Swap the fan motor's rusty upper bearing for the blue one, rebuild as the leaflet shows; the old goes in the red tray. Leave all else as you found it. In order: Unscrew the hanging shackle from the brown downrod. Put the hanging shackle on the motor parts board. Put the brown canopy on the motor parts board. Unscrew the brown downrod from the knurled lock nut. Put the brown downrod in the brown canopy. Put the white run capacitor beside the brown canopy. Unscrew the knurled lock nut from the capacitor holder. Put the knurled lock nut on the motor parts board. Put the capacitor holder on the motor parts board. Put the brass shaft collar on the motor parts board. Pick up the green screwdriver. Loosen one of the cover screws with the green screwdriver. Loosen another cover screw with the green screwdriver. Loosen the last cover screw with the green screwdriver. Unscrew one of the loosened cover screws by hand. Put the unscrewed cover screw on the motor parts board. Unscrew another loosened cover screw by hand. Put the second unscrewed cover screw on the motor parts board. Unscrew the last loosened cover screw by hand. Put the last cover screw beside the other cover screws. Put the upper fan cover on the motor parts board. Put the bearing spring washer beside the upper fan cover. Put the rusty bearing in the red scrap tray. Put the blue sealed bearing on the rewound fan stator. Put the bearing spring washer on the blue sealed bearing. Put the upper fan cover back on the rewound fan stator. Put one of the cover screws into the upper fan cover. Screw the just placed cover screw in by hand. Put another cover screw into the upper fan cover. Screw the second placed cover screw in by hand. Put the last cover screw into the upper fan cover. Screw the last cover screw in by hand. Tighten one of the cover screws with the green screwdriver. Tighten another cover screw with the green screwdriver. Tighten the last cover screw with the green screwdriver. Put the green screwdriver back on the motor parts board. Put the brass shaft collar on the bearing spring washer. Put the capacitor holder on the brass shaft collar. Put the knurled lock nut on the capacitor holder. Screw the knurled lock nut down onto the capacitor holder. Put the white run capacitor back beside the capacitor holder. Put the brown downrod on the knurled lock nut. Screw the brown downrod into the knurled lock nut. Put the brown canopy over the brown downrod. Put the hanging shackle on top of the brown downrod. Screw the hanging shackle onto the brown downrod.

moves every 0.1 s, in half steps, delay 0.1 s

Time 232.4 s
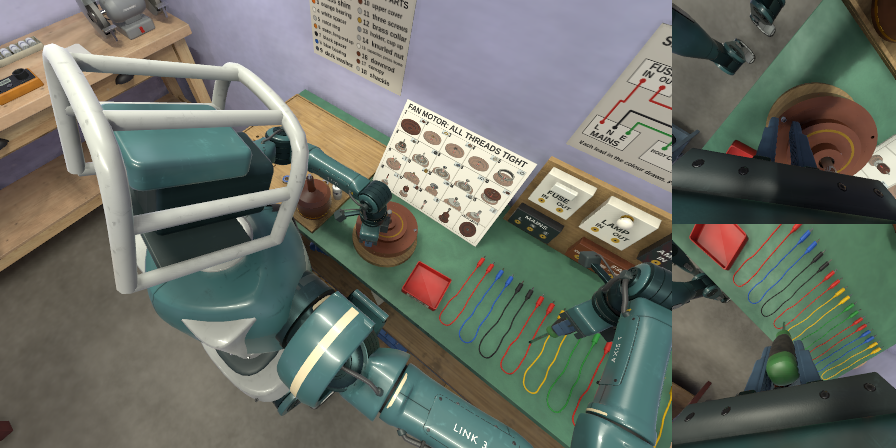C559 R614664292500600501594499534029e568619233 L522704364499600500522500598017e463652409

hold
hold
L500506500
L500512500
L501520502
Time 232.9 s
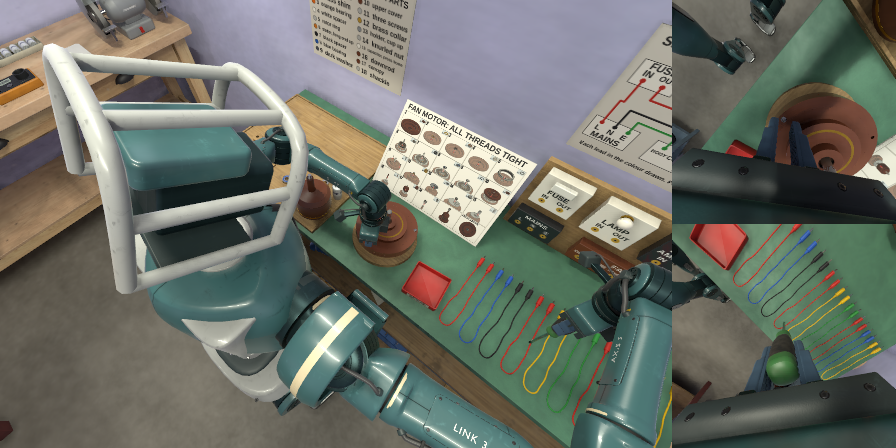C559 R614664292500600501594500534029e568619233 L522705365500600500521500598017e462653409

L501524502
L500520500
L500510500
L500504500
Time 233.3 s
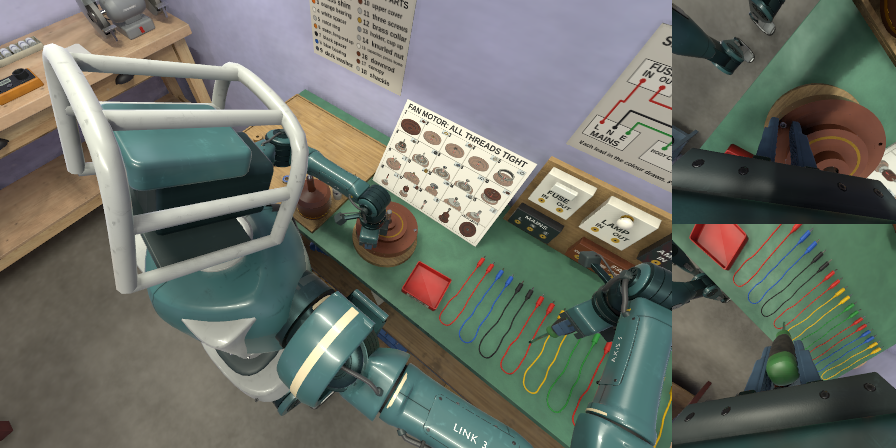C559 R614664292500600501594500534029e568619233 L522709365500600500521500598017e462654409

hold
L500500500500500500490
hold
hold
